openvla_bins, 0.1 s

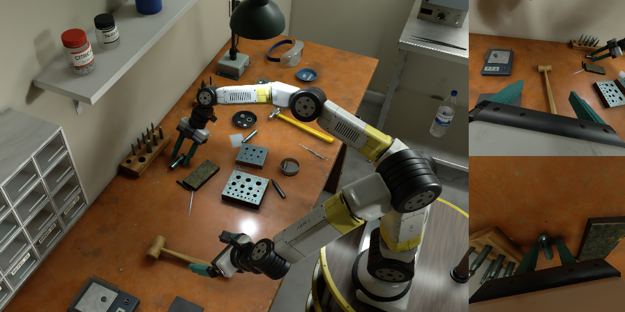R -198 7 1796, -43 82 39, 81 54 -23, 44. L -68 264 1328, -57 11 81, 64 -56 53, 110. Camera 1338, 0 -68 -73

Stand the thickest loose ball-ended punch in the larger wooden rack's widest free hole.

128 128 128 128 128 128 9 128 128 128 128 128 128 255
